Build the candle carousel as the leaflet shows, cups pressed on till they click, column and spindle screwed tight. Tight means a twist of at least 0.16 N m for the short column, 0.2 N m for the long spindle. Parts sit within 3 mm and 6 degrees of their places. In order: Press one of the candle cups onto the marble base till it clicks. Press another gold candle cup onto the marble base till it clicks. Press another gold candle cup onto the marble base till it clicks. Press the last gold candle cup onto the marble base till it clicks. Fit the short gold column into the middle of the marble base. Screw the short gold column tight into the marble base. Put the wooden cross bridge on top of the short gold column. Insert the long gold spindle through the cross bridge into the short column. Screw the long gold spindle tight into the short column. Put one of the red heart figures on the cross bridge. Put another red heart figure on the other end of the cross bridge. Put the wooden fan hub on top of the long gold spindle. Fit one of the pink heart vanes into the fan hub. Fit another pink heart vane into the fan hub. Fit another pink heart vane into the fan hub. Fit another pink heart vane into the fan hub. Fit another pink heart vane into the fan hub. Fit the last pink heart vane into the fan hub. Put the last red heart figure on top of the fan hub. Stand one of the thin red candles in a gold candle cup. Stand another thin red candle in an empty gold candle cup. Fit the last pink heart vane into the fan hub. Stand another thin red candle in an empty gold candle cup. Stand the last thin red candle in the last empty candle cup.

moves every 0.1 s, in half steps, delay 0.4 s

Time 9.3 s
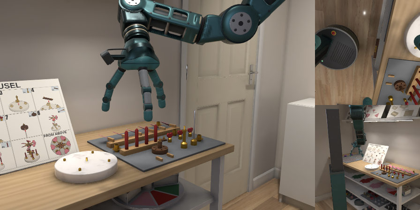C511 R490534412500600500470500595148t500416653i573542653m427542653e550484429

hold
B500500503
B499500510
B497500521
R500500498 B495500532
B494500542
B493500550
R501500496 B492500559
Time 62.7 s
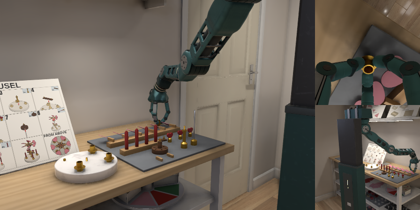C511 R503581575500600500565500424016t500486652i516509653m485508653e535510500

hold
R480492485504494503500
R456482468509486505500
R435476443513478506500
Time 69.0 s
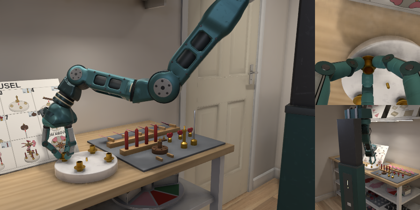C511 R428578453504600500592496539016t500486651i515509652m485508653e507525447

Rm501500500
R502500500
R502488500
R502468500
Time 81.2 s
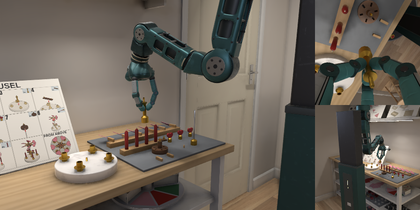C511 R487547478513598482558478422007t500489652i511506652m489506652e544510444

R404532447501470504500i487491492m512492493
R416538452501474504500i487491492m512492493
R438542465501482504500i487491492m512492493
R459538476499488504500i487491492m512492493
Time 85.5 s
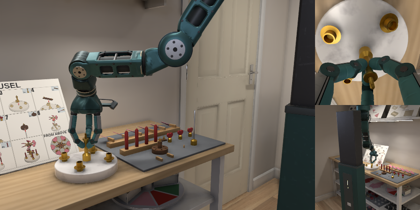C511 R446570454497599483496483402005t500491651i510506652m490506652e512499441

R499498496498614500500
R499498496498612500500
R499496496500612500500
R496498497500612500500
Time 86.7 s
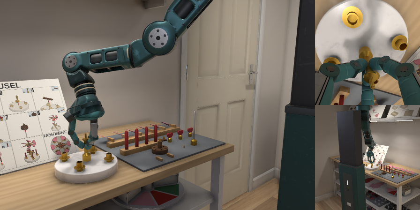C511 R447570452490598514434483573005t500491651i510506652m490506651e504492447

R496496503500612502500
R495498505500614502500
R497498506500612500500
R499496506502608500500
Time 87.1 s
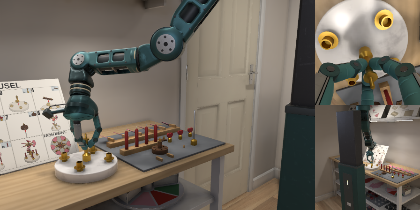C511 R446570452505598517519483597005t500491651i510506652m490506652e509496447

R497496504502590502500
R499496504502566502500
R500496502500536500500
R498496502500512500500
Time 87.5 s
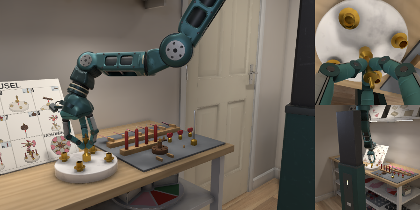C511 R446570453515599509578483560005t500491651i510506652m490506652e515500446

hold
Rt500527481i464479466m536480467
R500498502t500521486i471483476m529484477
Rt500508496i489494494m511494494
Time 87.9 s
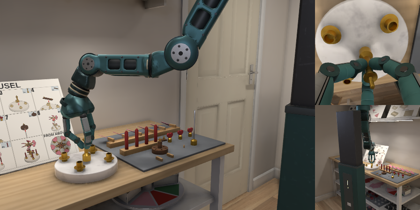C511 R446570453517599499598483505005t500491651i510506652m490506652e518502444

Rt500499500i501500500m499500500
Rt500499500
Rt500499499i501501499m499500499
Rt500498499i501501499m500500499
Rt500495500i504502500m498501499
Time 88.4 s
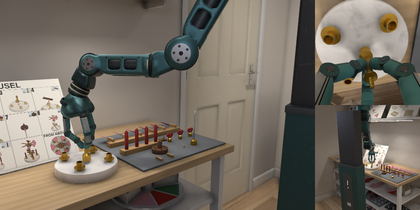C511 R445570453516599499599484504007t500490652i511506652m489506652e518502444

R502500498t500494501m497502500
Rm497502500
Rt500497501m499501500
hold
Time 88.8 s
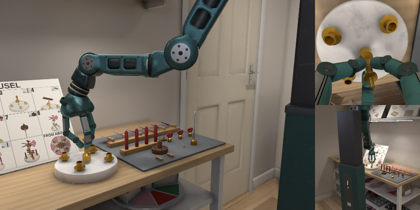C511 R445570453516599499599484505012t500488651i512507652m486508652e518502444

hold
R500500500500496500500
R500500500500478500500
R500500498500454498500
R503500496502426498500
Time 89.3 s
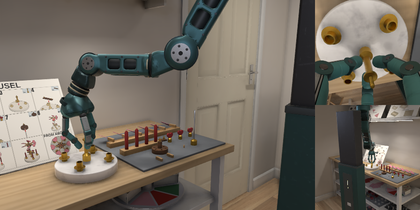C511 R445570453516599499599484505020t500482652i515509652m483510652e518502444

R501500496502402498500
R500500498500390500500
R500500498500390500500
R502500498500390500500
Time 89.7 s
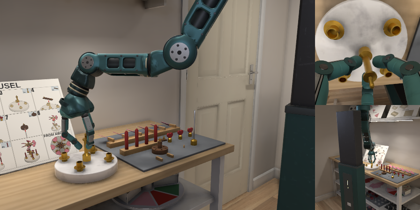C511 R446570453517598503595483527020t500482652i515509652m483510652e517501444

R502498498500390500500
R504498501500390500500
R504500501502388500500
R502500500502388500500
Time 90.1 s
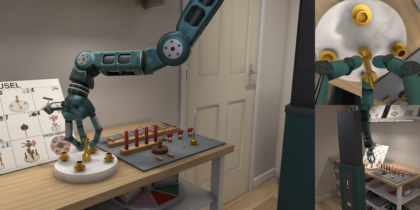C511 R446570453510598516548482586020t500482652i516509652m483510652e513499446

R502500500502390500500
R502498502502390500500
R504500503502390500500
R502500502500390500500
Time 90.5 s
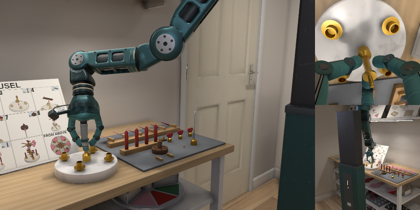C511 R446570453495598519471480594020t500482652i516509652m483510652e508496447

R502500502500390500500
R500498502500390500500
R500500502500390500500
R497500504500390502500
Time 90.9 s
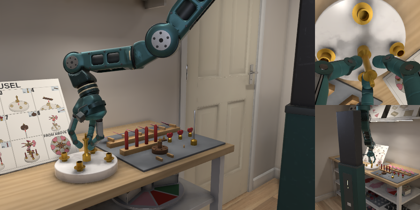C511 R447570453482598510413479544020t500482652i516509652m483510652e505493446

R499500504500390502500
R500500502500390502500
R498500500500388500500
R496500499500388500500
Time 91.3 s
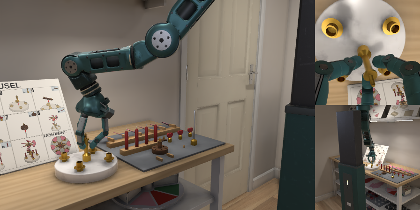C511 R446570453480598493408479468020t500482652i516509652m483510652e505493444

R496500501500394502500
R498500502500414502500
R498498500502436500500
R500500500502464500500
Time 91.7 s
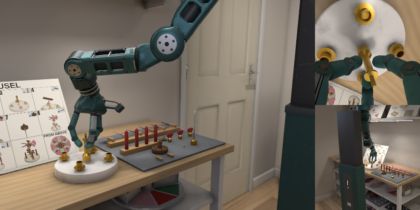C511 R446570454491598480459478411020t500482652i516509652m483510652e508496443

hold
hold
hold
Rt500505500i496498500m504498500
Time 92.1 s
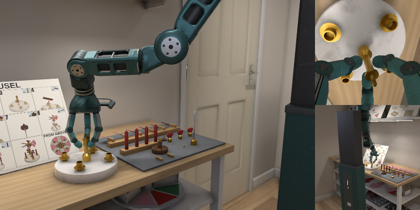C511 R446570454503598478514478403020t500482652i516509652m483510652e511498442

hold
Rt500505500i496498500m504498500
Rt500505500i496497500m504498500
Rt500505500i500500499m504498500
Rt500505500i501500500m504498500
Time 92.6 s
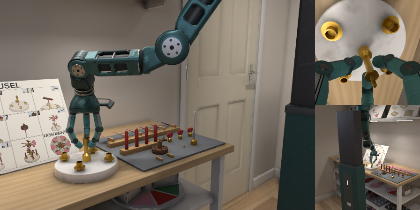C511 R446570454503598478516478404019t500483652i515509652m484509652e511498442

Rt500511494i484491491m514492492
Rt500519487i472484480m525486481
R502500498498512500500t500521485i470483478m527485478
R502498498498534500500
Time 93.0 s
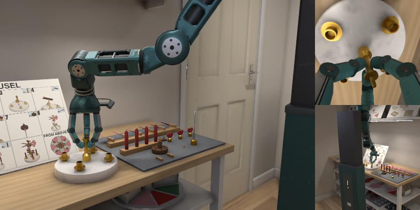C511 R446570454503598478516478404010t500489653i513507653m488507653e511498442

R502498498500562500500t500521486i470483477m528484477
R504498497500588500500t500523484i467481473m531483473
R504498497500604500500t500521487i470483477m528485478
R504498497500610500500t500523484i468482473m531483473
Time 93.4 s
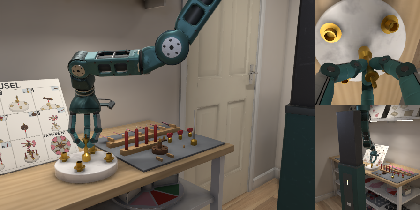C511 R446570454503598478513478403005t500491651i511506652m490506652e511498442

R503498494500612498500t500526482i465480469m534481469
R503498494498612498500t500527480i463479466m535481467
R501498494498612500500m535481467
R499498494498610500500i464479467m535481467
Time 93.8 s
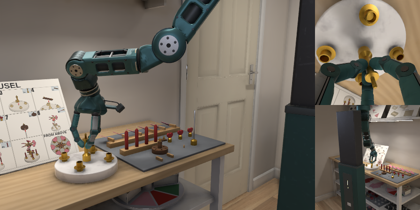C511 R446570454490597480458477412005t500492651i511506652m490506652e509497443

R499498494498610500500m535481467
R497498496498612500500
R497498496498612500500
R497498496500612500500
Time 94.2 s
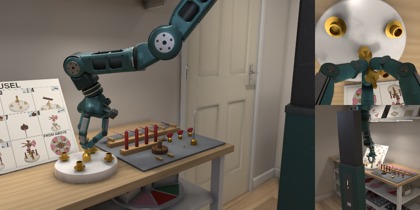C511 R447570453478597496405478479005t500492651i511506652m490506652e507495444

R494498497500612500500
R494498499500610502500t500526481m535481467
R494498499500610502500m535481466
R494498501500612502500m536481466
